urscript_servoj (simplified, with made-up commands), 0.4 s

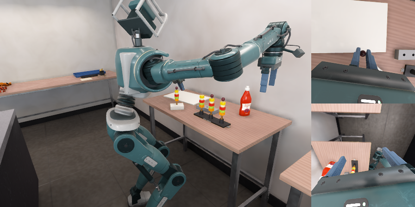R joints 109 64 -91 85 97 -107 83, 468 -408 306, 0 0 -100, -87 -50 0, 110. L joints 76 79 -91 126 -123 68 66, 423 342 116, 41 8 -91, 20 -98 0, 18. Torso joints 306. Base. Camera -161 -979 518, 24 91 -34, 96 -28 -6
right: servoj([1.8944, 1.1200, -1.5811, 1.4918, 1.6954, -1.8614, 1.4400])
right: rq_move(0)
left: servoj([1.3337, 1.3869, -1.5857, 2.2028, -2.1536, 1.1887, 1.1459])
left: rq_move(214)
set_torso([0.306])
set_base([0.000, 0.000, 0.0000])

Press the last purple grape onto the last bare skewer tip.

right: servoj([1.8975, 1.1186, -1.5796, 1.4892, 1.6967, -1.8656, 1.4395])
left: servoj([1.4386, 1.1255, -1.5627, 2.2859, -2.1177, 1.4482, 1.4242])
left: rq_move(216)
set_torso([0.304])
